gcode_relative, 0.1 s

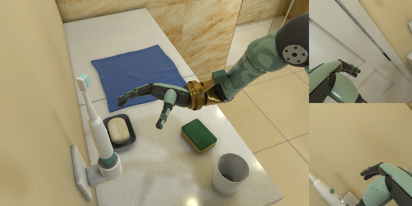R 403 -450 244, 86 52 3, 52 -86 1, 81, tips 13 -11 103, 18 89 104, 3 90 105. L 328 -23 401, 0 0 -100, -100 0 0, 81, tips 13 10 103, 18 -89 104, 3 -89 105. Camera 469 -168 593, -22 -63 -75, -94 34 -2

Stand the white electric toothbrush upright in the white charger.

M2
